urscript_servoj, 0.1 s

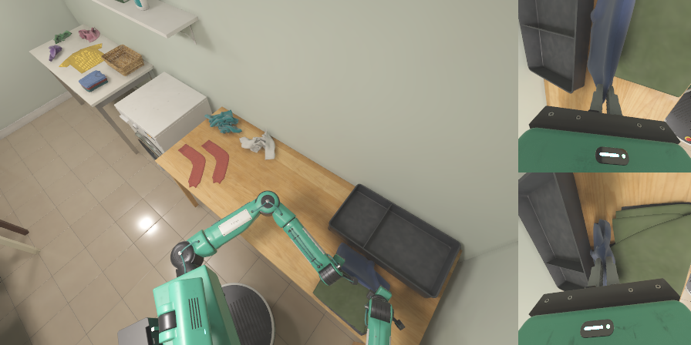R joints 88 40 -92 87 -104 60 -66, 756 -196 177, 45 20 -87, -78 -39 -49, 7. L joints 97 10 -103 88 69 -85 17, 665 -12 181, 44 20 -87, -78 -39 -49, 8. Torso joints 634. Base. Camera 322 -135 1415, 16 51 -84, 91 -41 -8
servoj([1.5422, 0.6962, -1.6072, 1.5107, -1.8138, 1.0485, -1.1505]) # right
rq_move(238) # right
servoj([1.6978, 0.1665, -1.8055, 1.5362, 1.2013, -1.4768, 0.3035]) # left
rq_move(236) # left
set_torso([0.634])
set_base([0.000, 0.000, 0.0000])

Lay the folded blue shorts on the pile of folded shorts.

servoj([1.5092, 0.7562, -1.6182, 1.5958, -1.8761, 0.9952, -1.1016]) # right
servoj([1.6841, 0.1444, -1.8383, 1.5832, 1.1578, -1.4831, 0.3849]) # left
rq_move(242) # left
set_torso([0.635])
